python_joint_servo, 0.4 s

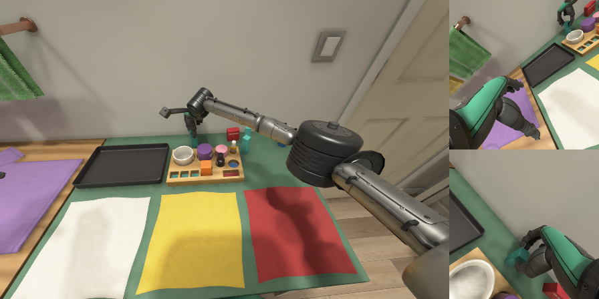R joints 85 0 -82 47 52 -51 37, 691 72 861, 6 2 -100, 95 31 7, 33, tips 15 23 125, 24 71 126, 6 71 125, -10 40 66, -21 38 60. L joints 107 125 -83 136 89 -68 11, 330 432 1009, -1 1 -100, -100 0 1, 96, tips 15 12 123, 21 -106 124, 4 -106 125, -13 -107 122, -28 -104 102. Torso joints 226. Base. Head -5 36. Camera 150 -8 1280, 71 -7 -70, -9 -100 1
right.servo_j([1.477, 0.008, -1.429, 0.819, 0.901, -0.895, 0.644])
right.gripper.move(0.033)
right.move_thumb(0.015, 0.023, 0.125)
right.move_index(0.024, 0.071, 0.126)
right.move_middle(0.006, 0.071, 0.125)
right.move_ring(-0.010, 0.040, 0.066)
right.move_little(-0.021, 0.038, 0.060)
left.servo_j([1.865, 2.183, -1.442, 2.367, 1.560, -1.180, 0.199])
left.gripper.move(0.096)
left.move_thumb(0.015, 0.012, 0.123)
left.move_index(0.021, -0.106, 0.124)
left.move_middle(0.004, -0.106, 0.125)
left.move_ring(-0.013, -0.107, 0.122)
left.move_little(-0.028, -0.104, 0.102)
torso.move(0.226)
base.move(0.000, 0.000, 0.000)
head.move(-0.087, 0.630)

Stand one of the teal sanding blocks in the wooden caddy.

right.gripper.move(0.020)
right.move_thumb(0.015, 0.030, 0.125)
right.move_index(0.024, 0.063, 0.126)
right.move_middle(0.006, 0.064, 0.126)
right.move_ring(-0.010, 0.041, 0.066)
head.move(-0.087, 0.628)
